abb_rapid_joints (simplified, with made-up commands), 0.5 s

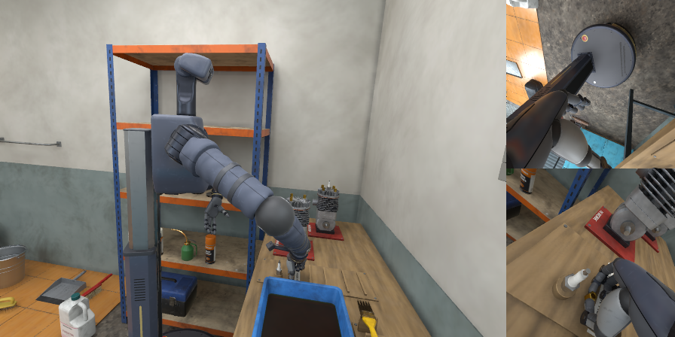R joints 58 43 -104 87 91 -22 -38, 459 -139 7, -1 0 -100, 33 95 -1, 2, tips 18 34 106, 19 57 108, 6 44 68, -10 40 61, -21 40 55. L joints -39 14 9 136 54 -102 136, 199 150 119, 26 -88 -40, 57 -20 80, 96, tips 15 12 123, 21 -106 124, 4 -106 125, -13 -107 122, -28 -104 102. Torso joints 827. Base. Camera 116 -969 602, 20 96 -18, 98 -19 5
T_ROB_R: MoveAbsJ [57.9,42.8,-103.8,86.6,91.3,-21.6,-38.1], v10, fine, tool0;
T_ROB_R: g_MoveTo 1.6;
T_ROB_R: Set_thumb [17.7,33.8,106.1];
T_ROB_R: Set_index [19.0,57.3,108.4];
T_ROB_R: Set_middle [6.4,43.5,68.3];
T_ROB_R: Set_ring [-9.6,40.4,60.7];
T_ROB_R: Set_little [-21.1,39.8,55.0];
T_ROB_L: MoveAbsJ [-38.6,14.0,9.1,135.7,53.7,-101.7,135.8], v10, fine, tool0;
T_ROB_L: g_MoveTo 96.0;
T_ROB_L: Set_thumb [15.1,12.0,123.1];
T_ROB_L: Set_index [21.1,-105.7,124.2];
T_ROB_L: Set_middle [4.0,-106.2,125.3];
T_ROB_L: Set_ring [-12.5,-106.9,121.6];
T_ROB_L: Set_little [-28.1,-104.4,102.2];
Set_torso [827.4];
Set_base [0.0,0.0,0.0];

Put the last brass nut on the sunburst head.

T_ROB_R: MoveAbsJ [65.1,47.4,-104.8,96.4,86.0,-25.7,-28.1], v150, fine, tool0;
T_ROB_R: g_MoveTo 0.0;
T_ROB_R: Set_thumb [18.6,42.6,101.9];
T_ROB_R: Set_index [20.4,47.5,103.1];
T_ROB_R: Set_middle [6.4,43.6,64.3];
T_ROB_R: Set_ring [-9.6,41.4,56.7];
T_ROB_R: Set_little [-21.2,40.9,52.3];
T_ROB_L: MoveAbsJ [-38.5,14.0,9.2,136.0,53.8,-102.0,136.0], v10, fine, tool0;
Set_torso [825.8];
